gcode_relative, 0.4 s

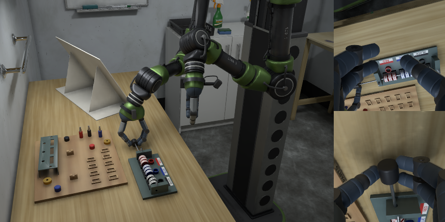R 505 69 27, 2 20 -98, -99 10 1, 17, tips 0 -18 145, 12 16 145, -12 16 145. L 362 240 190, 0 0 -100, 42 91 0, 25, tips 0 22 145, 12 -20 146, -12 -21 147. Base. Camera 811 1077 710, -35 -81 -47, -92 39 1

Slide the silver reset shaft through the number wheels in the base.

T1 G91 G1 X1.2 Y9.9 Z0.5 A0.0 B0.0 C0.0 S0.6
T1 M100 (thumb) 0.0 1.0 0.0
T1 M100 (index) 0.0 0.4 1.0
T1 M100 (middle) 0.0 0.2 1.0
T2 G91 G1 X0.0 Y0.0 Z0.0 A0.0 B0.0 C0.0 S25.1
